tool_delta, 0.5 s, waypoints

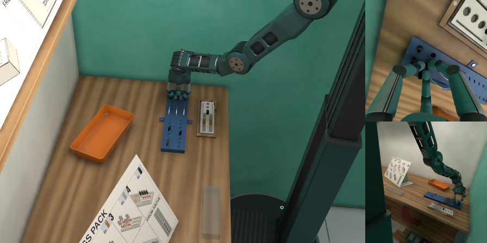R 60 1255 1428, 0 100 0, -6 0 -100, 8, tips 0 -12 153, 12 7 153, -10 6 154. Base. Camera 1292, 4 70 71, 100 -6 0

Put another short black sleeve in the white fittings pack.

R500500487500500500492t500507496i491495494m510495494 B500500500
